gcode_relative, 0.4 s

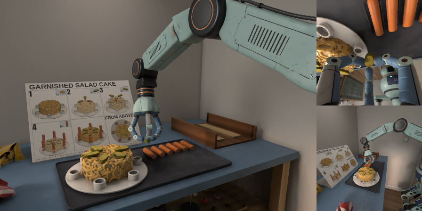R 552 79 87, -32 13 -94, -74 -65 16, 22, tips 0 -20 132, 18 10 132, -15 8 131. Base. Camera -111 423 352, 85 -49 -19, -50 -87 1

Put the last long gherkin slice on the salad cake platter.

G91 G1 X20.0 Y78.1 Z11.5 A-0.6 B0.0 C-5.0 S19.0
